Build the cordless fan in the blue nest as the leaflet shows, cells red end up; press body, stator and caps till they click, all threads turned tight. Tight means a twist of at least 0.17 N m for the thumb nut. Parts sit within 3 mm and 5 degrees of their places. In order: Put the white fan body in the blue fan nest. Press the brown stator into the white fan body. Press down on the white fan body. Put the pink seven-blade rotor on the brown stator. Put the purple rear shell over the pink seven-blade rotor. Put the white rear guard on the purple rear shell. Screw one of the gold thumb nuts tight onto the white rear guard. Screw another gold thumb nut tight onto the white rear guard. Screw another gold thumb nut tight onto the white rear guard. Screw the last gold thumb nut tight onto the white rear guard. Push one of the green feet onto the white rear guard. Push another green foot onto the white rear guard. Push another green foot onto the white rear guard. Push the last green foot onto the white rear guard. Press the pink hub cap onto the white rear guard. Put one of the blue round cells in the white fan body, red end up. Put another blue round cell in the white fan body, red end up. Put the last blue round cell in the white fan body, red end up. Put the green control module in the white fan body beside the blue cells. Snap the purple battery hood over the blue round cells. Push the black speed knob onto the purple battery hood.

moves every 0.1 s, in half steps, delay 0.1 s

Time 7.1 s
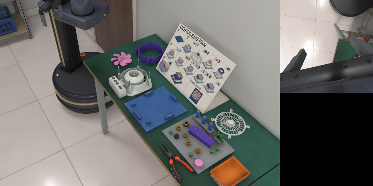C546 R383718595499600500553501585110e401628672

hold
E490504
E465513
E431526
E401537
E383544
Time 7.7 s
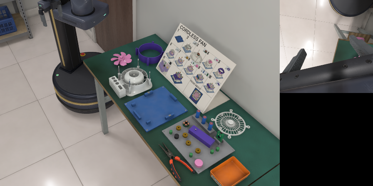C546 R383718595499600500553501585110e401628672

E384544
E403537
E436524
hold
hold
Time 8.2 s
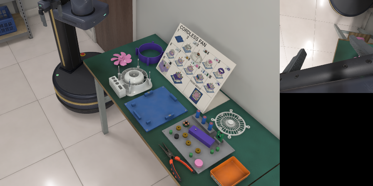C546 R383718595499600499553501585110e401628672

hold
hold
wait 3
B499498503
B496493508
B492487514
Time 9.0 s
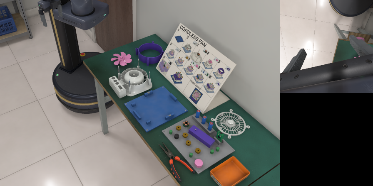C546 R383718595499600499553501585110e400628672

B488482521
B484476528
B481471534
B479465540
B477461544
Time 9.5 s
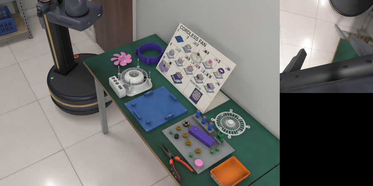C546 R380718588499600499544501590110e389628665

B473456550
B471452555
B469448559
B468445563
B466443566
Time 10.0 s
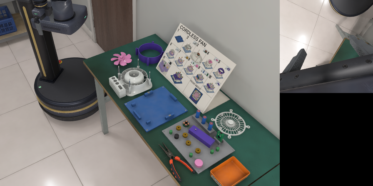C546 R378718573499600499525501597110e370628649

B466441567
B464439569
B464438570
R500500500 B464438571
B464438571
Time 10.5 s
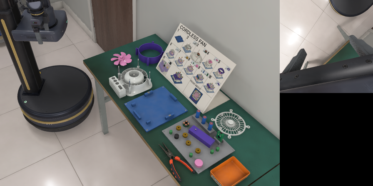C546 R380718553500600499499501600110e352628625

B464438570
B465439568
B466441567
B467444564
B469448560
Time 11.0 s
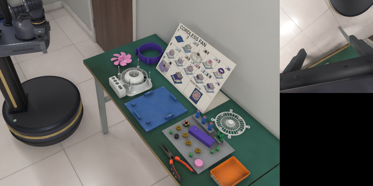C546 R387718535500600499473501596110e341628597

B470450557
B473454552
B475459547
B478464542
B480468537
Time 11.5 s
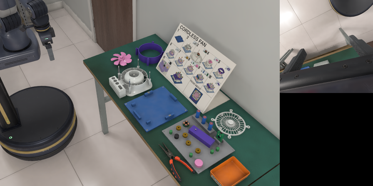C546 R395718522500600499455501589110e338628575

B484474530
B487480524
B490485518
B494490511
hold
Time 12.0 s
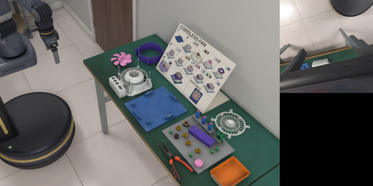C546 R400718517500600499446501584110e338628566

B500497501
B501493500
B503486500
B505480500
B506474500
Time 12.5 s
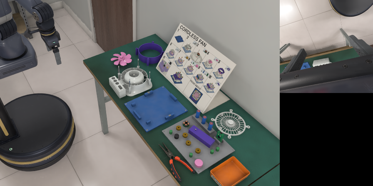C546 R403718514500600499446501584110e342628562

B506469500
B507463500
B508459500
B509454500
B510450500
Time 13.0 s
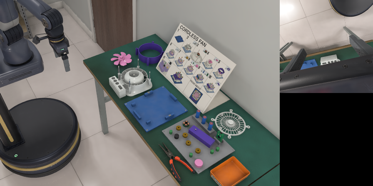C546 R417718500500600499446501584110e357628546

B511446500
B512442500
B513438500
B513436500
B514433500
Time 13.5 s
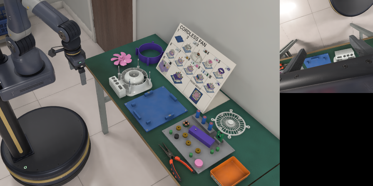C546 R440718477500600499446501584110e380628523

B514431500
B515430500
B515428500
B515429500
B515428500
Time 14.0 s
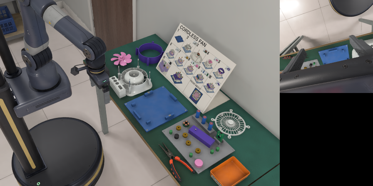C546 R467718449500600499446501584110e408628495

B514429500
B514430500
B514432500
B514433500
B513435501
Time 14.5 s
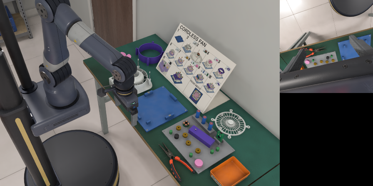C546 R495718421500600499446501584110e435628467

B513437501
B512441500
B511446500
B511449500
B510453500
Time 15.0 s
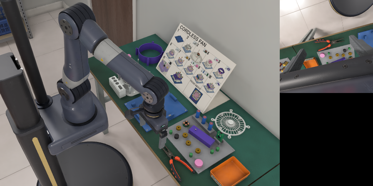C546 R518718398500600499446501584110e458628445

B509458500
B507463500
B506468500
B505473500
B505479500
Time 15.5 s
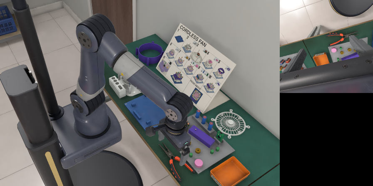C546 R533718383500600499446501584110e471628430

B503485500
B502491500
hold
hold
hold
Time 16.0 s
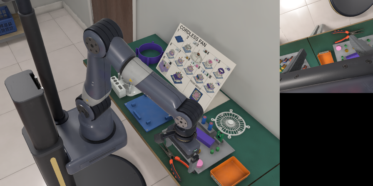C546 R537718379500600499446501584110e475628427

hold
hold
E508501
E530503
E561505
E594507
